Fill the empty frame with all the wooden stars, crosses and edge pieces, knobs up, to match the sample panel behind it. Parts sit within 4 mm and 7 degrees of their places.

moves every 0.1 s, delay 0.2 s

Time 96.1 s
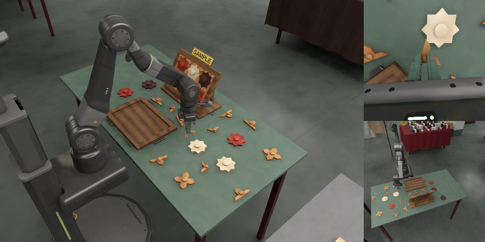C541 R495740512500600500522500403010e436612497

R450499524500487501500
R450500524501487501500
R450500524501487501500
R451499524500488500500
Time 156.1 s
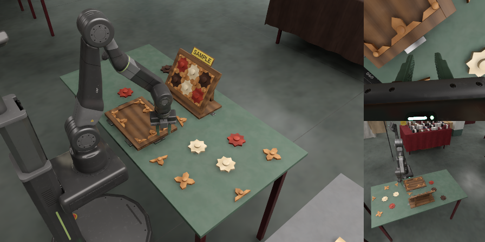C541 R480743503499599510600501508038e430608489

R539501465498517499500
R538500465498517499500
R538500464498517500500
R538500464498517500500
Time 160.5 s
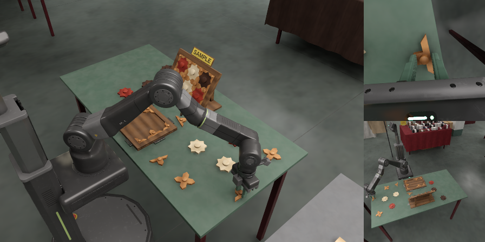C541 R556755435499600500548500412017e483646462

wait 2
R498487500
R497474502500499499500
R490467512500495499500
R481469523500490500500
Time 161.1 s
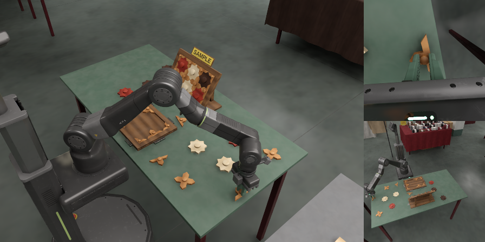C541 R555748436500600500549500413016e481643463

R473477532500487501500
R468487537500485501500
R467494540500483500500
R466497541500483500500
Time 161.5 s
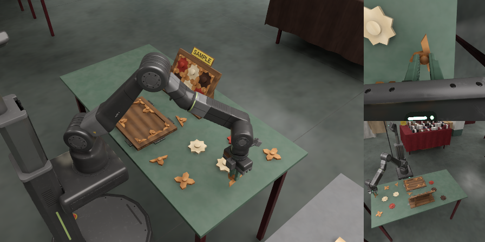C541 R545741448500600500564500423016e471631470

R466499541501483500500
R466499541501483500500
R466499541500484500500
R466499541500484501500
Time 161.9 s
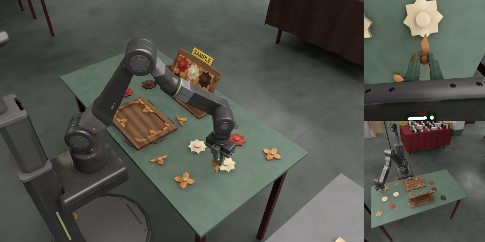C541 R530740466500600500582500442016e460622478

R466499541500483501500
R467499540501483500500
R466499540501483500500
R466499541500483500500
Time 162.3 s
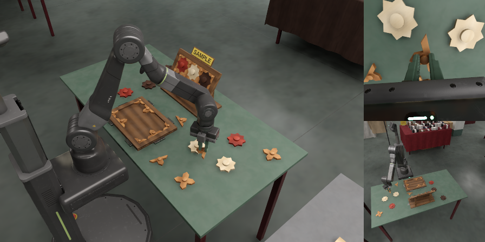C541 R514740486500600500595500468016e450616486

R466499541500483500500
R466499541501483500500
R467499540501484500500
R467499540500484501500
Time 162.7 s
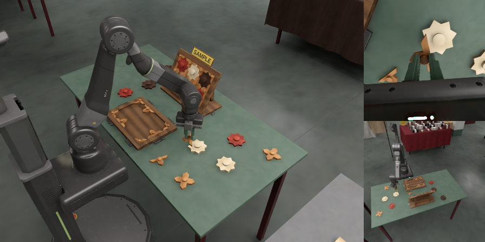C541 R501740501500600500600500490016e440612493

R467499541500483501500
R467499541501483500500
R466500540501483500500
R467500540501483501500
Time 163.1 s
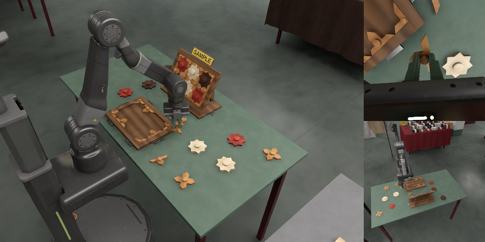C541 R484740521500600500598500519016e430610499

R467501541501484501500
R468503540501484500500
R471509536500485500500
R476515530500488500500
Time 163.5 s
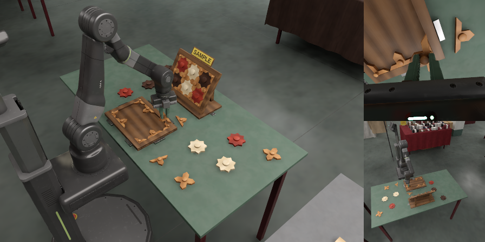C541 R470741538500600500590500543016e423610506

R485518519501493501500
R494517507501497501500
R499511501
hold
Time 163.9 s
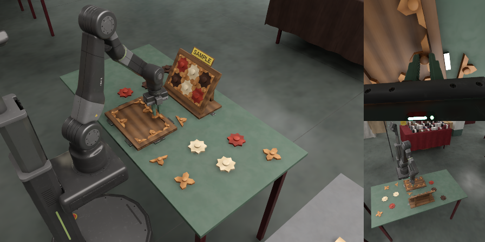C541 R464749545499600500586501551016e423613514

hold
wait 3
R501500499
hold
hold
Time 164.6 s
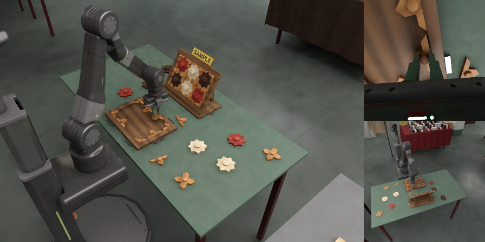C541 R464749545500600500586500551016e424613515

R500499499
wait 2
R499501500
R498503500
R498505500
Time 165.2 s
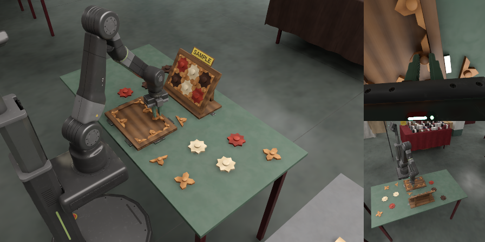C541 R465749545500600500586500551016e424613515

R499506499
R500506500
R501505500
R501504500
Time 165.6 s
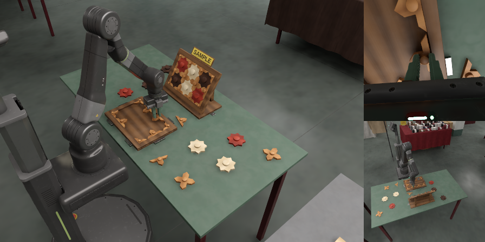C541 R464752545499600500586500551016e425615517

R501503500500500500512
hold
hold
hold
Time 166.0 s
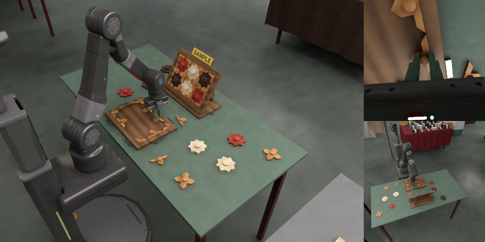C541 R465754546499600500586501551016e427615518

hold
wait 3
R501490499
R505481499500501500510
R518480498500504499500
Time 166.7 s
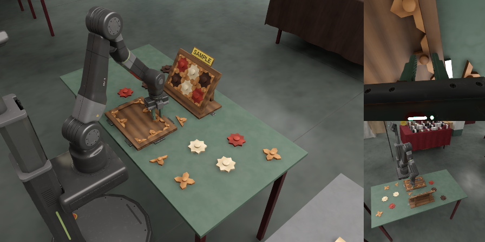C541 R465752546499600500586501551028e426615517

R533485497500507500500
R543492497500508500500
R545498497500509500500
R541501497500508500500
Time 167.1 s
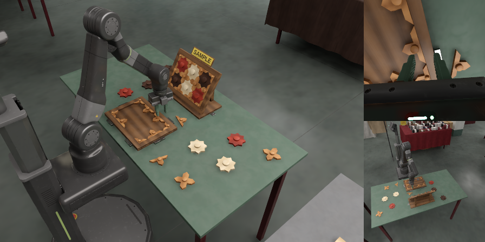C541 R478745545500600500590500543038e430614513

R535503497500507500500
R524506497500505499500
R513507498500503499500
R505504499
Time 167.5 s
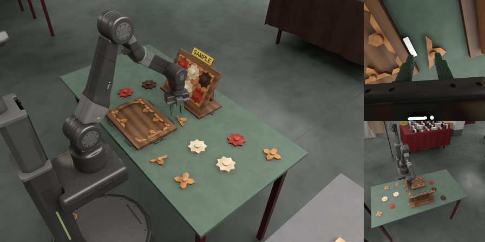C541 R492747544499600500594501534038e439619515

hold
hold
R499500500
hold
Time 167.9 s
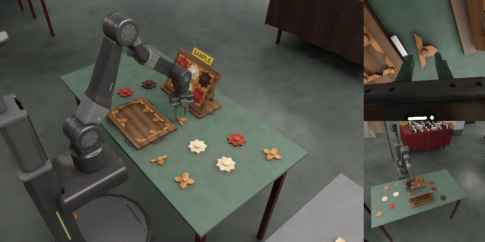C541 R495748544500600500595500532038e441620516

hold
R499506500
R499512500
R499514500
R499511499
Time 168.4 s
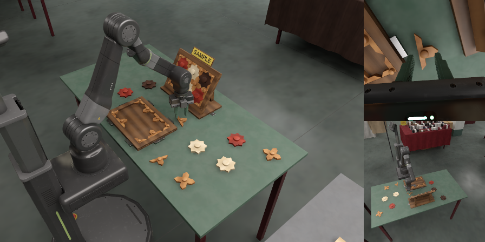C541 R495752544500600500595500532038e442621517

R499508499
R499505499
hold
hold
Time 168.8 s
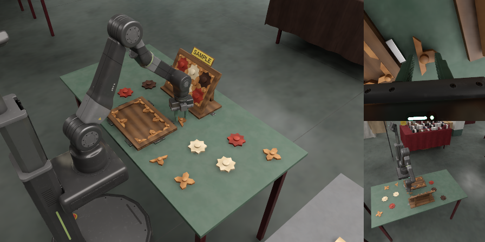C541 R495755544500600500595500532038e444623519

R500499500500500500462
hold
hold
hold
hold
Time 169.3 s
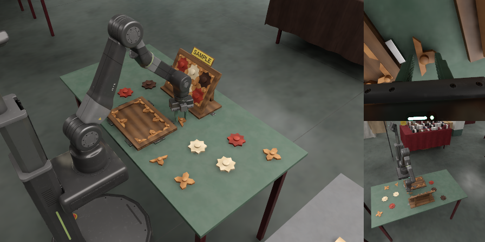C541 R495755544500600500595500532024e444623519

hold
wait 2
R499487499
R496475498
R484469494500498500500
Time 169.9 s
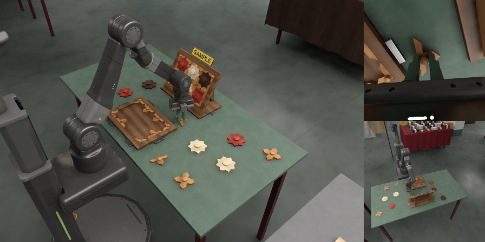C541 R495754544500600500595500532016e443622518

R471471489500496500500
R460479485500495500500
R453489483500494500500
R451495482500494500500
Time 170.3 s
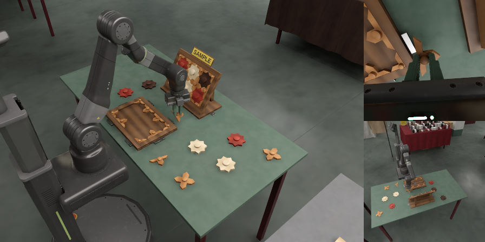C541 R486743541500600500593500536016e431613510

R451498481500494501500
R451499481500494501500
R450500482500493500500
R450501482500493500500
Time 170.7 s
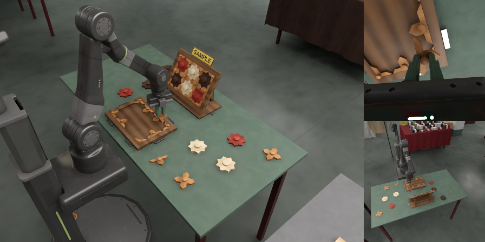C541 R465741533500600500590500545016e418607501

R452503482500494501500
R456508483500495501500
R463514486500495501500
R477517491
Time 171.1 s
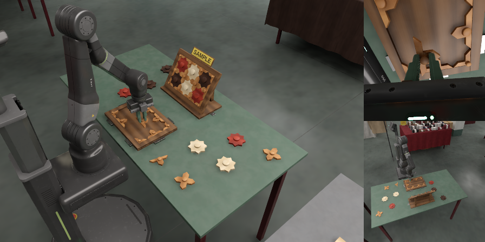C541 R444742525500600500585500553016e407604493

R490516496
R498510499500500500500
hold
R500500500
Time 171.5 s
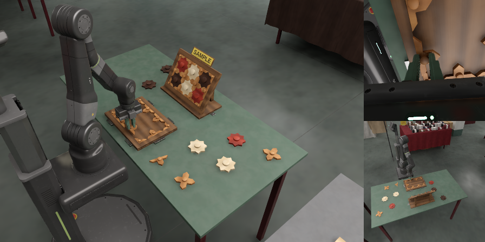C541 R435749521500600500583500556016e408605499

hold
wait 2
R499501501
R498503501
R499506501
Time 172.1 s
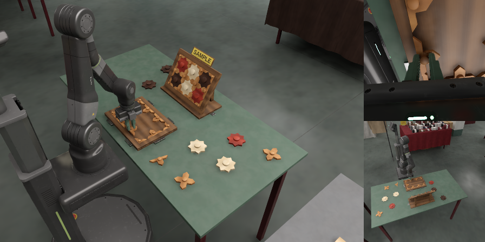C541 R435749521500600500583500556016e408605499

R500507500
R499506499
R499505498
R499504498
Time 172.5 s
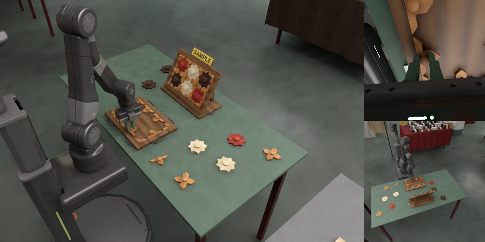C541 R435752522500600500583500556016e409606503

R499503499500500500512
hold
hold
hold
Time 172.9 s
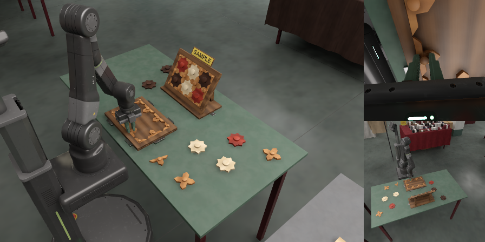C541 R435753521500600500583500556016e410607505

hold
hold
R501489498
R504478494500500500510
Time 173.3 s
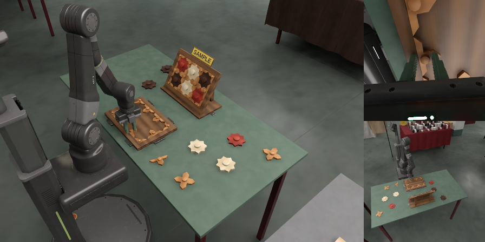C541 R434753521500600500583500556028e410607505

R514477482500501500500
R525484470500502500500
R531491464500502500500
R533495461500502500500
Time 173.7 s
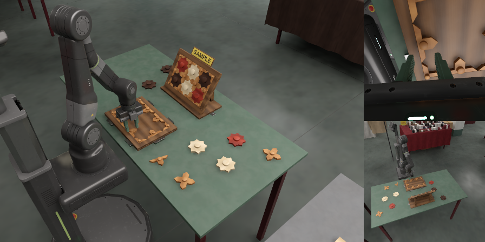C541 R442744512500600500584500555038e407603491

R534498461499502500500
R534500460499503499500
R534501460499503499500
R533502460499502499500
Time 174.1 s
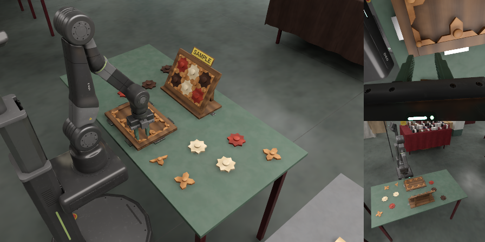C541 R457744495500600501586500551038e413604486

R531504463499502499500
R527506467499502500500
R519509477
R510511488
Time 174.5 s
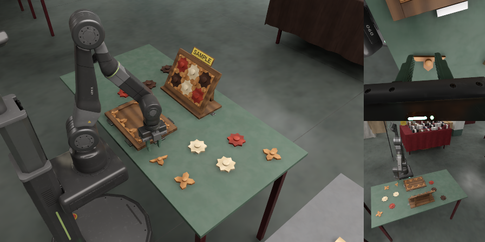C541 R469745482499600501587500549038e424606484

R504508496499500499500
R501503499
hold
hold
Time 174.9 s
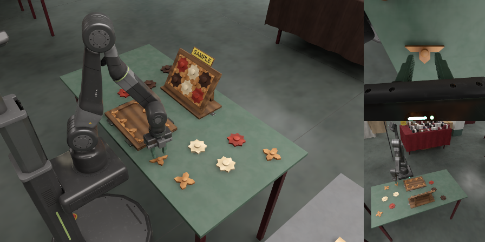C541 R472748478500600500587500549038e430607484

hold
hold
hold
R499500501
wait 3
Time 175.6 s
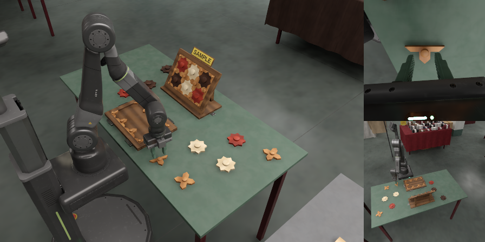C541 R471748479500600500587500549038e430607484

R500506501
R500513501
R500514501
R499511500
R499508500
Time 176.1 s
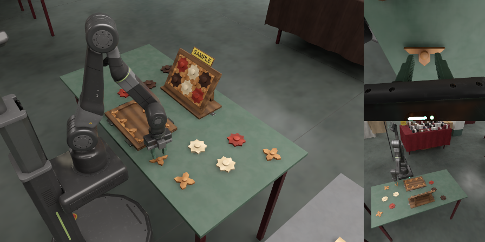C541 R472752479500600500587500549038e435609486

R499505500
R499503500
hold
hold
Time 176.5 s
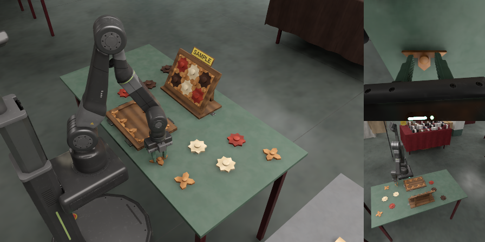C541 R472755479500600500587500549038e438611487

R500499500500500500462
hold
hold
hold
